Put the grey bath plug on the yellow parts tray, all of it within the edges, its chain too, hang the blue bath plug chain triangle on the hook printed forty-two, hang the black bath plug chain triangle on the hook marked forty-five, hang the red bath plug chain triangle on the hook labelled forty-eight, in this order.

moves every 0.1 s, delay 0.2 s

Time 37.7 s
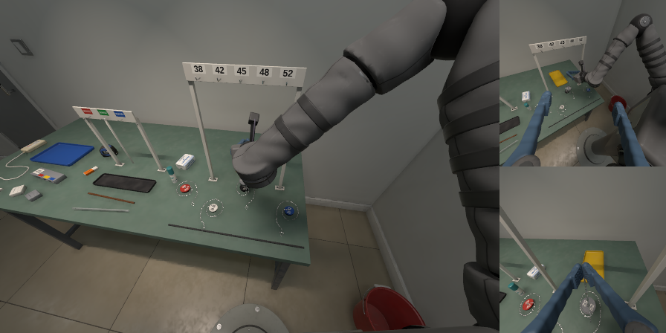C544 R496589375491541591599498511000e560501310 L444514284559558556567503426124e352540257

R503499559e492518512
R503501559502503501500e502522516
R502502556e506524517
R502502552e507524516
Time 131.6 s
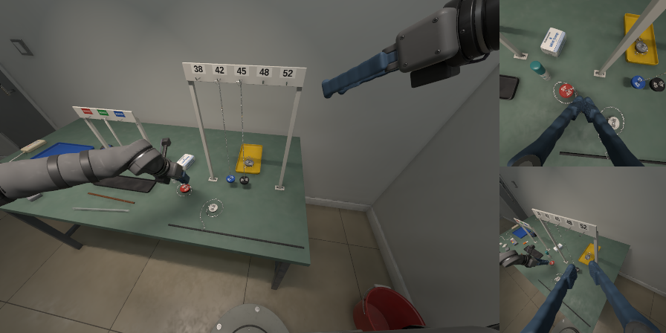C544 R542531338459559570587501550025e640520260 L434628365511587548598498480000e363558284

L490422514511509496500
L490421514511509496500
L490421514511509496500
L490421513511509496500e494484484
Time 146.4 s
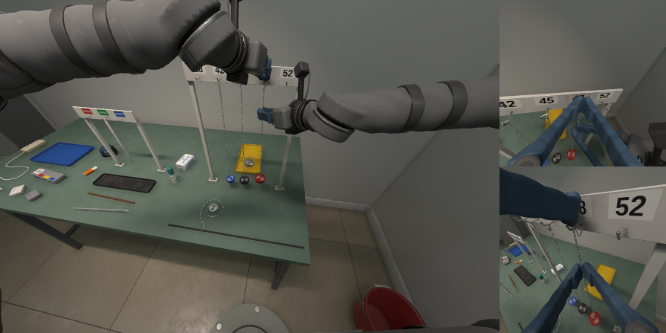C544 R509562373454537581587499550001e619524299 L511534374543540581588500453000e401518307

hold
hold
hold
hold
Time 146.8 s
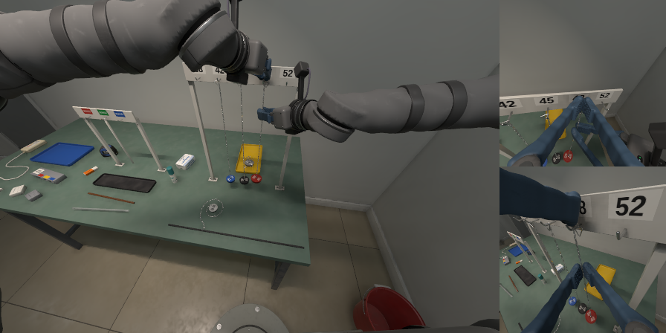C544 R509562373454537581587499550001e619524299 L511534374543540581588500453000e401518307

hold
hold
hold
hold
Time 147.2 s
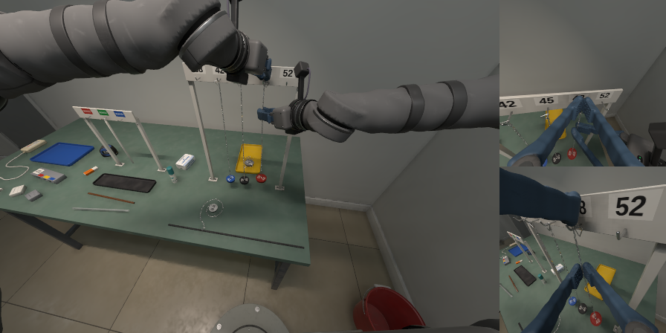C544 R509562373454537581587499550001e619524299 L511534374543540581588500453000e401518307

hold
hold
hold
hold
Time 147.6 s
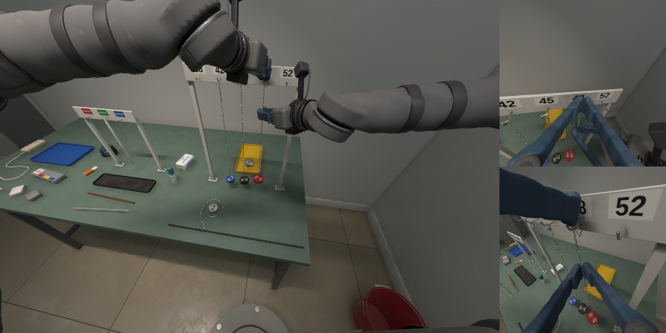C544 R509562373454537581587499550001e619524299 L511534374543540581588500453000e401518307

hold
hold
hold
hold
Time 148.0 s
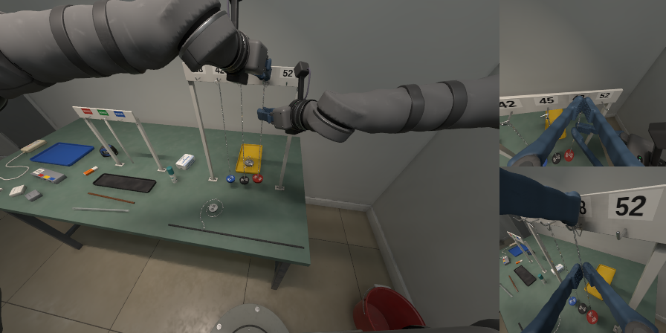C544 R509562373454537581587499550001e619524299 L511534374543540581588500453000e401518307

hold
hold
hold
hold
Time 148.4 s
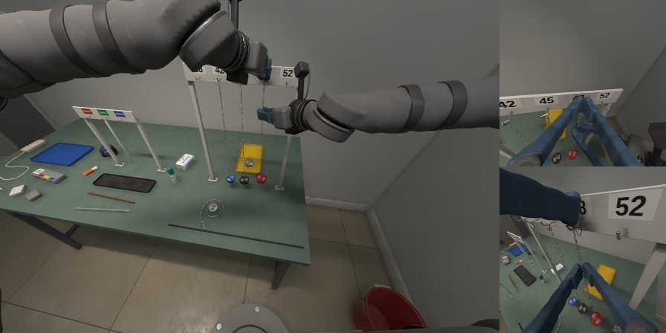C544 R509562373454537581587499550001e619524299 L511534374543540581588500453000e401518307

R500500500500500500524
hold
hold
hold
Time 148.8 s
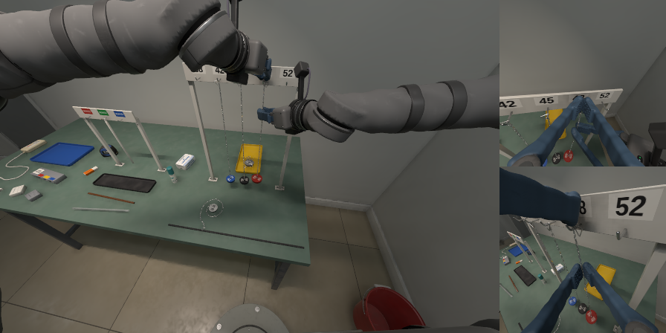C544 R509562373454537581587499550001e619524299 L511534374543540581588500453000e401518307

hold
hold
R501500499
R502500497
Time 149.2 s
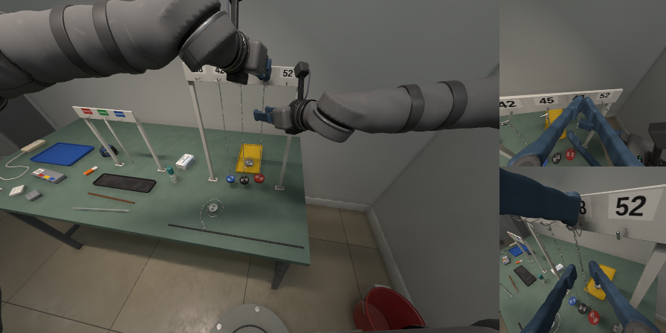C544 R509562373454537581587499550026e619524299 L511534374543540581588500453000e401518307

R504500493
R508500487
R511500481
R514499478 L500499499499500501500
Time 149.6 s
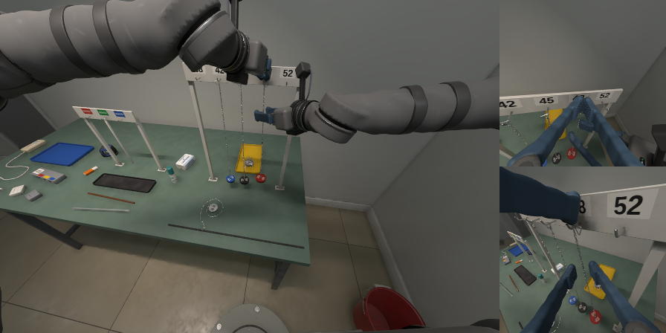C544 R510562372454537581587499550026e619524298 L511534374543540581588500453000e401518307

R515497476499500500500e516497481 L500497498
R517492475498500499500 L500495497497500502500
R520486475496500498500 L500495496496500502500
R524478476495500497500 L499495494493500504500
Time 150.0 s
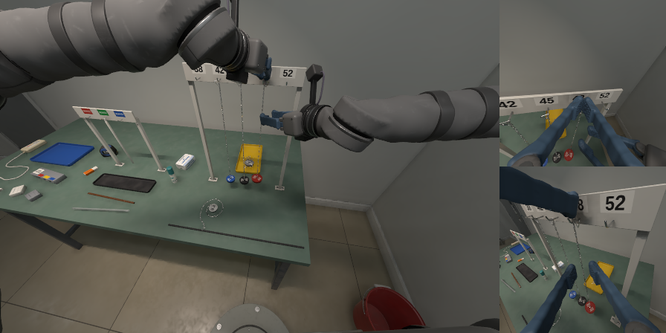C544 R514561365454537581587500550026e624525293 L511534373543541580588500453000e401518307

R526472477494500497500 L498496494491500505500
R527469475494500497500 L497496493490500505500
R527468474493500497500 L497497492491500505500
R527468474493500496500 L498498491494500503500
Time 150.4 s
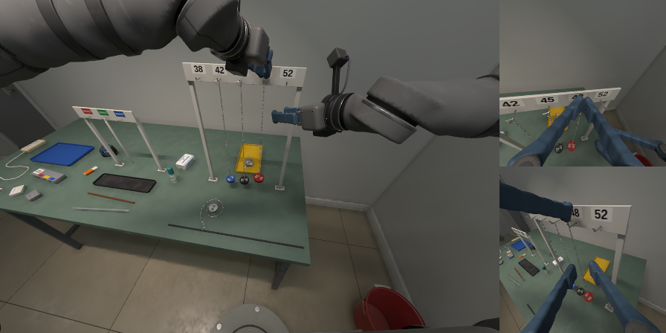C544 R522554357455543579587500550026e630522283 L511532372541549577588500453000e403514306

R527468475493500496500e514493465 L499500491496500502500
R527468475493500496500 L502500491
R527468475493500496500 L504499491
R527469475493500496500 L509499491
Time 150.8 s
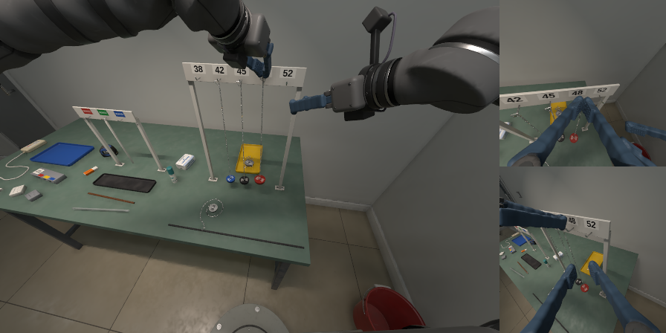C544 R531544349457550575587500549026e636520271 L510532369539556573588500453000e404511305

R524472477494500497500 L511499492
R519478483495500498500 L511499494
R513485489496500498500 L508499496
R507492495
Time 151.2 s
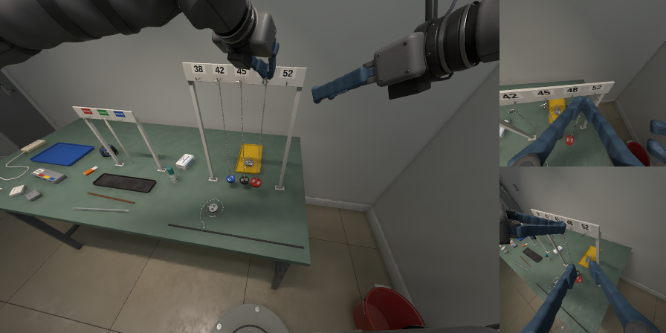C544 R540534341459557572587500550026e640519262 L513531366539556573588500452000e406510305

R503496498499500499500
hold
hold
R500500500
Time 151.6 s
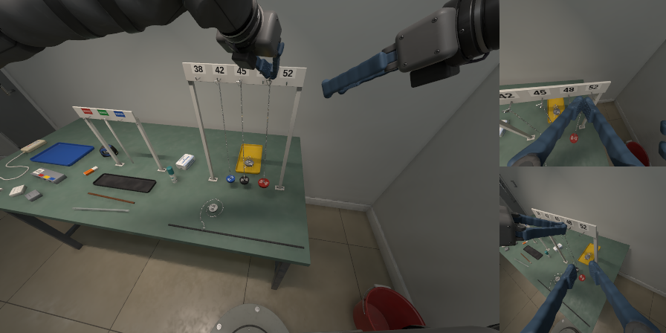C544 R542531339460559570587500550026e640519260 L514531365539556573588500453000e407509305

hold
hold
hold
hold
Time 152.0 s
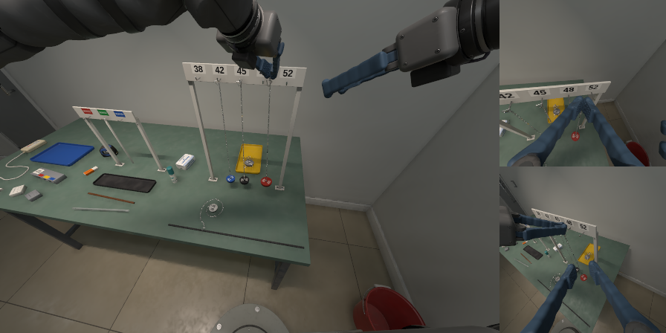C544 R542531339460559570587500550026e640519260 L514531365539556573588500453000e407509305

hold
hold
hold
hold
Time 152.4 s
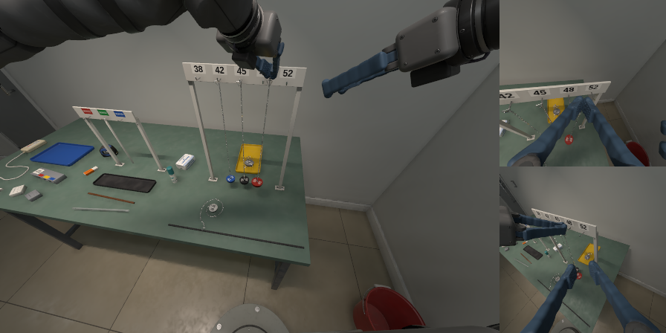C544 R542531339460559570587500550026e640519260 L514531365539556573588500453000e407509305

hold
hold
hold
hold
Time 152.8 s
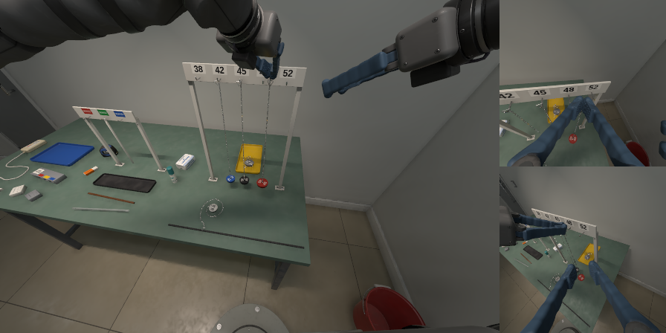C544 R542531339460559570587500550026e640519260 L514531365539556573588500453000e407509305

hold
hold
hold
hold
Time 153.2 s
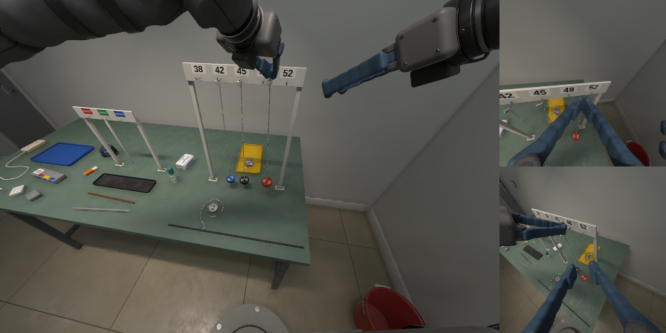C544 R542531339460559570587500550026e640519260 L514531365539556573588500453000e407509305

hold
hold
hold
hold
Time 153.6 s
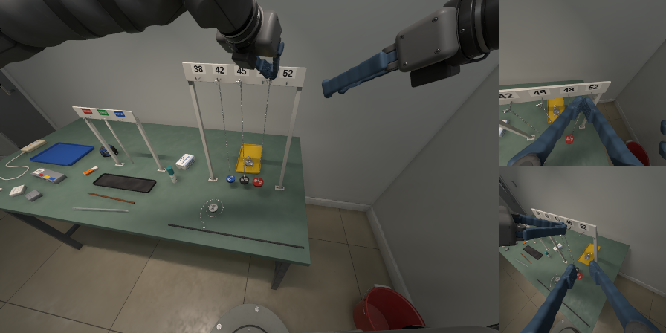C544 R542531339460559570587500550026e640519260 L514531365539556573588500453000e407509305

hold
hold
hold
hold
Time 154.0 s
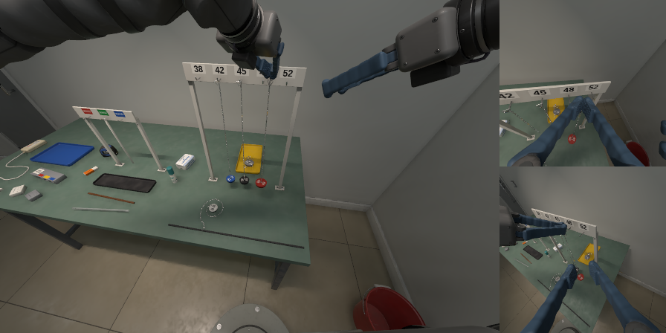C544 R542531339460559570587500550026e640519260 L514531365539556573588500453000e407509305

hold
hold
hold
hold
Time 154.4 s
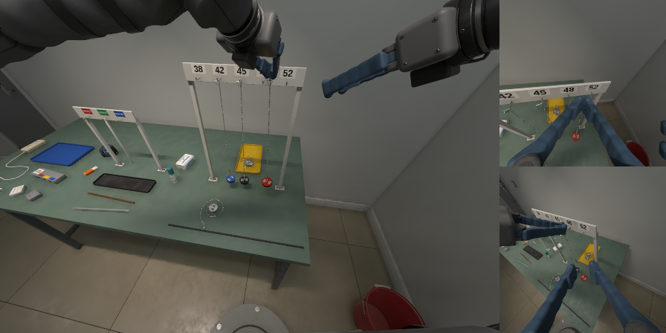C544 R542531339460559570587500550026e640519260 L514531365539556573588500453000e407509305

hold
hold
hold
hold
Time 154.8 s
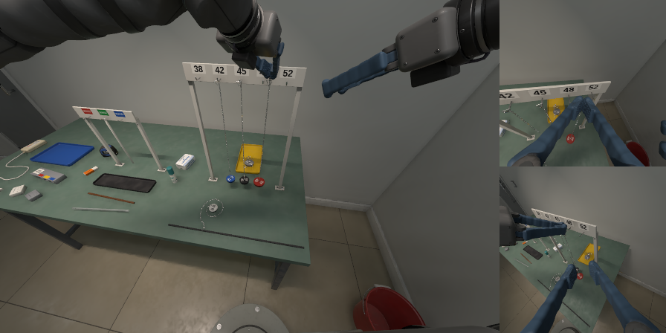C544 R542531339460559570587500550026e640519260 L514531365539556573588500453000e407509305

hold
hold
hold
hold
